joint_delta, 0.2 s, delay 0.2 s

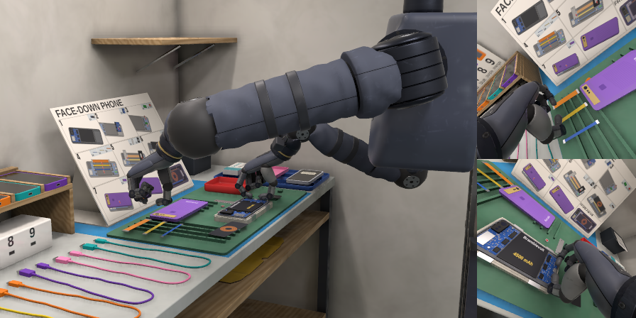R joints -6 30 -9 131 10 -83 33, 428 -261 870, 3 0 -100, 99 -14 3, 9, tips 18 29 106, 20 61 108, 7 45 62, -10 43 56, -22 42 51. L joints 74 21 -90 91 40 -69 71, 595 9 914, 0 0 -100, -99 15 0, 11, tips 18 -28 106, 18 -65 107, 6 -43 74, -10 -40 66, -21 -39 59. Torso joints 732. Base. Camera 54 1215 1291, 27 -94 -20, -96 -27 0

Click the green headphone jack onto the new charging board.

R517503505516514469498498t500502500i498501499m500499506r500498506l501498505 L500500500500500500500501t500500500i500500500m500500500r500500500l500500500 B500500500
